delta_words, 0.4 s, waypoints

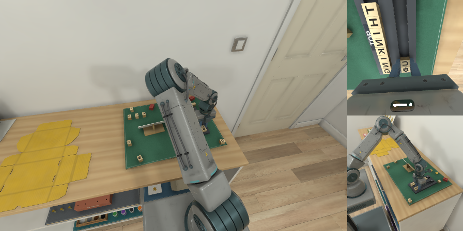R 170 677 559, 1 100 -2, 96 -1 29, 25. Base. Camera 720, 0 72 69, 100 0 0

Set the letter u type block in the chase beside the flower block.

R right 0 tipaway 0 open 11 B500500500
